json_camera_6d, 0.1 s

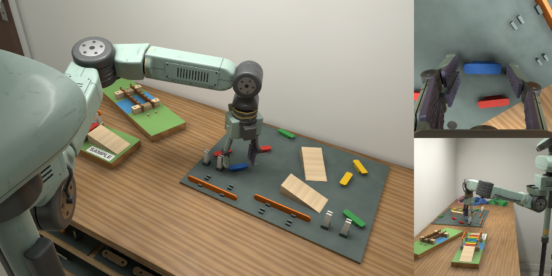R 90 59 1001, -3 80 60, -96 16 -25, 64. Base. Camera 693, 2 -80 -60
{"arm": {"position": [0.090, 0.059, 1.001], "rotation": [0.295, 0.577, -0.762, -0.955, 0.156, -0.251], "gripper": 0.064}, "base": [0.000, 0.000, 0.000]}

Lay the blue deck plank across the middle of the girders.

{"arm": {"position": [0.090, 0.073, 1.010], "rotation": [0.294, 0.577, -0.762, -0.956, 0.156, -0.250], "gripper": 0.064}, "base": [0.000, 0.000, 0.000]}
